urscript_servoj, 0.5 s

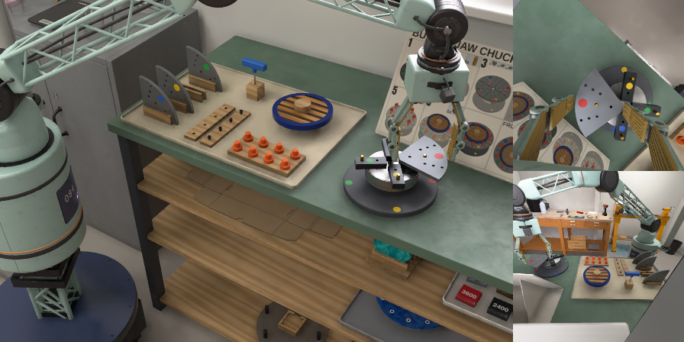R joints 4 59 48 0 73 -97, 1068 -76 108, 0 0 -100, -100 -5 0, 123. Torso joints 57. Base. Camera 778 -1314 1025, -7 78 -62, 100 6 -4
servoj([0.0738, 1.0282, 0.8432, 0.0019, 1.2751, -1.6916])
rq_move(77)
set_torso([0.057])
set_base([0.000, 0.000, 0.0000])

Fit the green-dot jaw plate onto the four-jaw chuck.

servoj([0.0740, 1.0198, 0.8207, 0.0018, 1.3036, -1.6916])
